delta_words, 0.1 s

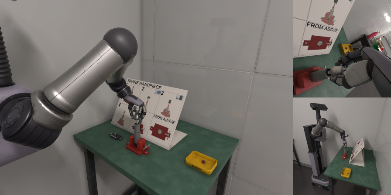R -40 339 720, 0 100 -1, 99 0 -11, 17, tips 13 22 105, 21 51 105, 5 53 105, -8 36 47. Camera 509, 0 32 95, 100 -1 0

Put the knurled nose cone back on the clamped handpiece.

R right 1 down 4 away 2 tipaway 0 close 15t500514496i498494498m500493497r500499501
